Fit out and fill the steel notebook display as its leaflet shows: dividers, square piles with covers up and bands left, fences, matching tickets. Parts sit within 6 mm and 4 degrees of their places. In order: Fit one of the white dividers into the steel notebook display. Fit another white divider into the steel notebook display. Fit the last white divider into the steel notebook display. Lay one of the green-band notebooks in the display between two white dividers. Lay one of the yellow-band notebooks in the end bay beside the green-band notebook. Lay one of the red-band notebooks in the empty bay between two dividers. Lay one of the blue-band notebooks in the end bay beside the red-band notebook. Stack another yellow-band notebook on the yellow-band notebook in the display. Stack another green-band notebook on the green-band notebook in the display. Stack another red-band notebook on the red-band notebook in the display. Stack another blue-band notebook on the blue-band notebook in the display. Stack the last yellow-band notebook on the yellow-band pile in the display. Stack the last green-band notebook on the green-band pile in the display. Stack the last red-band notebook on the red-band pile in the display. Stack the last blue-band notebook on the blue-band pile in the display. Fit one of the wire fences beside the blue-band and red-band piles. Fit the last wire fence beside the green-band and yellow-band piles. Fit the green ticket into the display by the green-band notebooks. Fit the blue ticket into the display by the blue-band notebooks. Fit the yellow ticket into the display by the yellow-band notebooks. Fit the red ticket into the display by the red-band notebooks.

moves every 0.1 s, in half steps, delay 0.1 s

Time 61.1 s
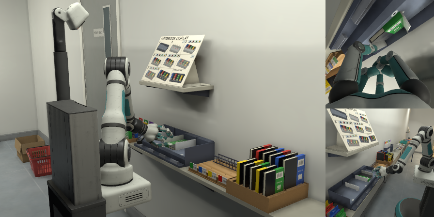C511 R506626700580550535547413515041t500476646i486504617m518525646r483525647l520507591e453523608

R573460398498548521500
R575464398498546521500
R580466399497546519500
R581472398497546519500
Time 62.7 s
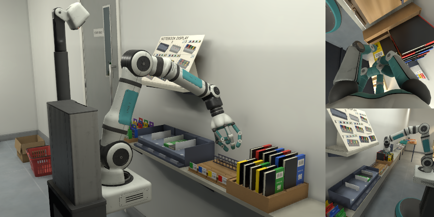C511 R575610609530589466560455434041t500476647i486504617m518525646r483525647l520507591e476516580

R561490408512524505500
R540494437507516504500
R517496472502506501500
hold
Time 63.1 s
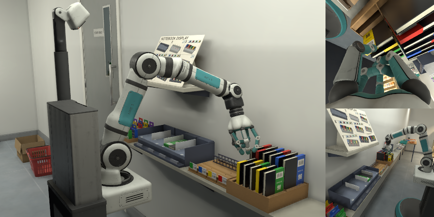C511 R586609592520593469552463423041t500476647i486504617m518525646r483525647l520507591e483518576

hold
R498498499
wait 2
R498498499
hold
R498500499
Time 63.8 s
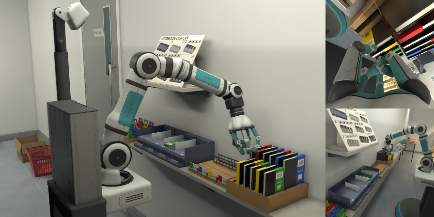C511 R586608592521593469551463423041t500476647i486504617m518525646r483525647l520507591e484518576

hold
hold
R498514499
R498530499
